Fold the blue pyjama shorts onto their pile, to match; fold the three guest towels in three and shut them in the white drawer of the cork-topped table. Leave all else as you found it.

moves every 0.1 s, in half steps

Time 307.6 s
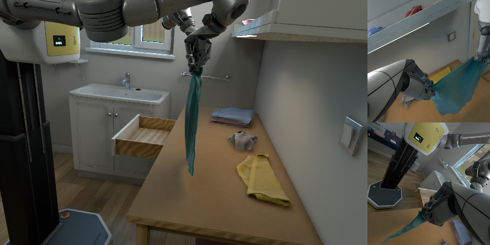C519 R513530463502599513433492574000t517539634i526553635m509554637r489552632e453497409 L520530509496598479401499514000t517458635i527447635m509445636r489449632e457425581

Rt504535483 L496496500t505463482
Rt504535483e505500508 Lt505463482e499504491
Rt504535483e506502510 Lt505463482e494506490
Rt504535483e506506510 L498498501t505463482e489508486
Rt504535483e507510512 L498496501t505463482e485506483
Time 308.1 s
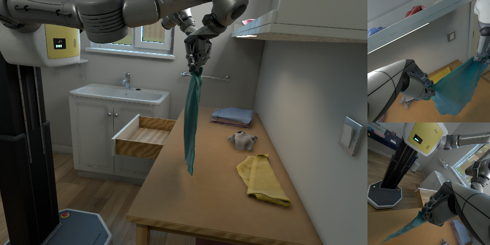C519 R513530463502599513433492573000t517539634i526553635m509554637r489552632e453498409 L520530509496598479401499514000t517458635i527447635m509445636r489449632e455425580

R498494501t504535483e508512514 Lt505463482e481506481
Rt504535483e508514514 Lt505463482e477508479
Rt504535483e508516514 Lt505463482e476512480
Rt504535483e507518515 Lt505463482e475516483
R496498500t504535483e507518515 Lt505463482e476520484
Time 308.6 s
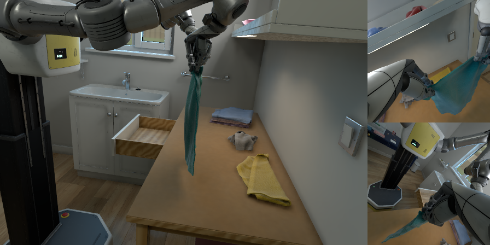C519 R513530463502599513433492573000t517539634i526553635m509554637r489552632e454502410 L520530509496598479401499514000t517458635i527447635m509445636r489449632e449427578

Rt504535483e507518515 Lt505463482e476522484
Rt504535483e508516516 Lt505463482e476522484
Rt504535483e508516516 Lt505463482e477522482
Rt504535483e506516517 Lt505463482e478522481
Rt504535483e506516517 Lt505463482e478520481
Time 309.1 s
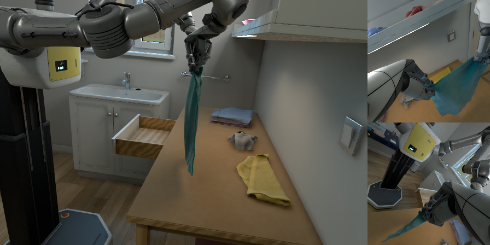C519 R513530463502599514433492574000t517539634i526553635m509554637r489552632e455506412 L520530509496598479401499514000t517458635i527447635m509445636r489449632e441432576

Rt504535483e506514517 Lt505463482e481520481
R497500502t504535483e505512516 L497500502t505463482e486518481
Rt504535483e505508516 Lt505463482e490516485
Rt504535483e504506514 Lt505463482e496516490
Rt504535483 Lt505463482
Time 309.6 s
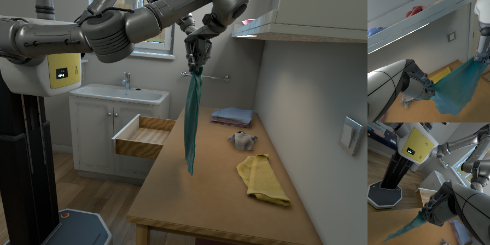C519 R513530463502599513433492574000t517539634i526553635m509554637r489552632e455509414 L520530509496598479401499514000t517458635i527447635m509445636r489449632e436435574

Rt504535483 Lt505463482
Rt504535483 Lt505463482
Rt504535483 Lt505463482
Rt504535483 Lt505463482
Rt504535483 Lt505463482
Rt504535483 Lt505463482
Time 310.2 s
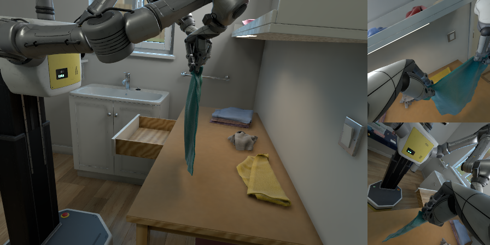C519 R513530463502599513433492574000t517539634i526553635m509554637r489552632e455509414 L520530509496598479401499514000t517458635i527447635m509445636r489449632e436436573

Rt504535483 Lt505463482
Rt504535483 Lt505463482
R498500501t504535483 L500500500501500497500t505463482
R504502500500502496500t504535483 L506502501500500493500t505463482e514514503
R513502499498502489500t504535483e500486504 L514506500500500488500t505463482e527524521
R522504498498502485500t504535483e498476501 L522508501499500484500t505463482e544540543
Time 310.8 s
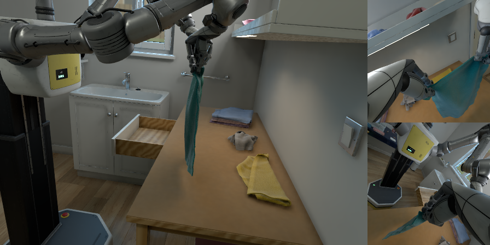C519 R515531462505599513433494574000t517539634i526553635m509554637r489552632e455509414 L522531509501598480401504514000t517458635i527447635m509445636r489449632e438437575

R527506497497502480500t504535483e496474498 L526508500500500481500t505463482e556552559
R527510497499502479500t504535483e496484498 L527510502499498479500t505463482e560562562
R526510496499502479500t504535483 L528510499498498478500t505463482e558566555
R525512494499504479500t504535483 L525510498498500478500t505463482e555568546
R525514494499504479500t504535483 L524512497497500480500t505463482e553570540
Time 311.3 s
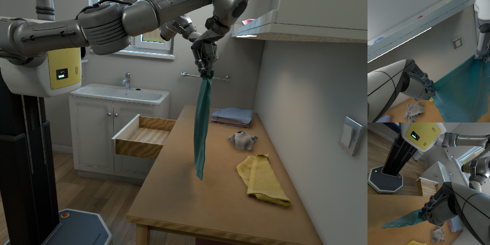C519 R523533461522597511435506576000t517539634i526553635m509554637r489552632e453505411 L530533509518596480403521514000t517458635i527447635m509445636r489449632e450451589

R526514496499504479500t504535483 L526514496497500480500t505463482e553572535
R527516497499502479500t504535483 L528516496496500479500t505463482e549572526
R527516497498504478500t504535483 L529520498496500479500t505463482
R526520496498504478500t504535483 L527520497496500479500t505463482
R521520496499504479500t504535483 L524522497496500479500t505463482
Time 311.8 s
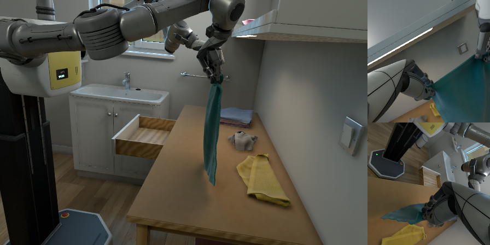C519 R532538460539591509439519577000t517539634i526553635m509554637r489552632e452508408 L539538507535591478408538513000t517458635i527447635m509445636r489449632e460466595

R514522496500504481500t504535483 L517524497496500479500t505463482
R508522497498504482500t504535483e496534486 L509524499497500483500t505463482
R493526500499502487500t504535483e493534481 L494524501497502488500t505463482
R474526504t504535483e487526475 L474526504t505463482
R458526505500500500500t504535483 L459530507500500500500t505463482
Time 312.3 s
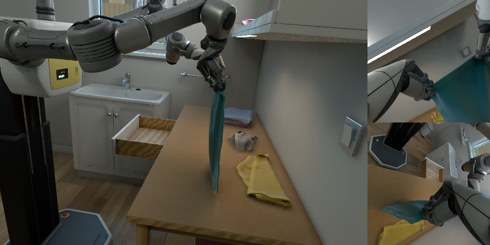C519 R533544460550586507444527578000t517539634i526553635m509554637r489552632e449515402 L540544507546586476414550512000t517458635i527447635m509445636r489449632e465476598

R450528507t504535483 L450530507t505463482
R448530507501500502500t504535483 L448532507t505463482e503514505
R452530506t504535483 L452530506t505463482e503512505
R455528504502500503500t504535483 L457528506499500503500t505463482e504512502
R457528506t504535483 L457528506t505463482e507514503
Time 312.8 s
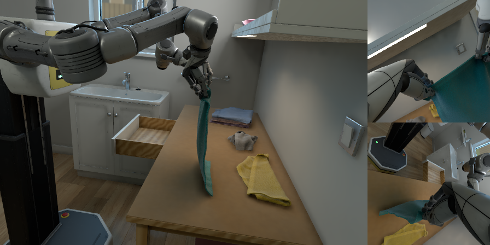C519 R521552461549587507444526579000t517539634i526553635m509554637r489552632e443521394 L528552509545586476413549512000t517458635i527447635m509445636r489449632e466478600

R457528506t504535483 L457528506t505463482e507514503
R455528507t504535483 L455528507501500502500t505463482e508522505
R455526507t504535483 L455530507t505463482e511536514
R455528507499500503500t504535483 L457528506t505463482e513542513
R457528506t504535483 L458530508t505463482e511532507
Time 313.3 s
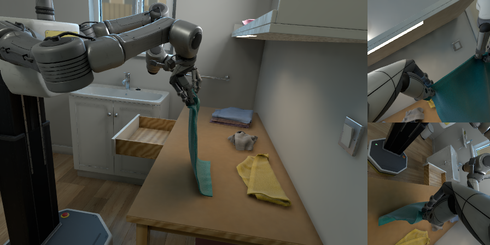C519 R511560463549587507444525579000t517539634i526553635m509554637r489552632e438525387 L517560510544587477413548512000t517458635i527447635m509445636r489449632e468485602

R458530505502500503500t504535483 L458530508501500502500t505463482e509524504
R458528505502502503500t504535483 L457530506t505463482e510522501
R457528506502502503500t504535483 L458530505500500504500t505463482e509522499
R457528506502502503500t504535483 L457530506t505463482e509522499
R458530508502502503500t504535483 L458530508t505463482e510522496
